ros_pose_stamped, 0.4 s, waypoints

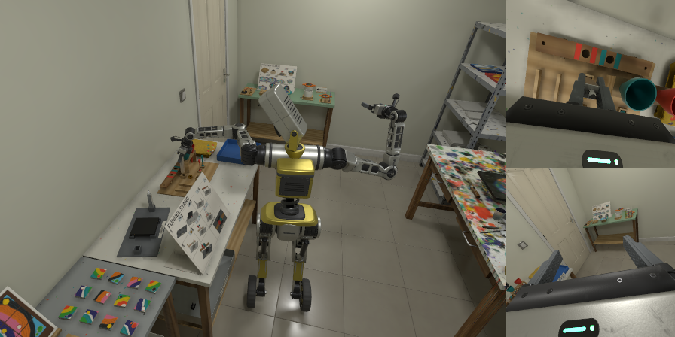R 361 -441 1326, 94 33 -9, 31 -94 -13, 110. L 313 672 927, 4 40 -92, 99 -12 0, 20. Base. Camera -1258 161 1929, 83 3 -55, 5 -100 3
right_pose: {position: {x: 0.3608, y: -0.4410, z: 1.3258}, orientation: {x: -0.736, y: -0.073, z: -0.654, w: 0.157}}
right_gripper: {position: 0.1100}
left_pose: {position: {x: 0.3131, y: 0.6720, z: 0.9270}, orientation: {x: -0.732, y: -0.650, z: -0.152, w: 0.136}}
left_gripper: {position: 0.0197}
base: {forward: 0.0000, left: 0.0000, turn_left: 0.000}

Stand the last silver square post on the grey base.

right_pose: {position: {x: 0.3607, y: -0.4411, z: 1.3257}, orientation: {x: -0.736, y: -0.073, z: -0.654, w: 0.157}}
left_pose: {position: {x: 0.2403, y: 0.6826, z: 1.0180}, orientation: {x: -0.647, y: -0.735, z: -0.134, w: 0.153}}
left_gripper: {position: 0.0107}
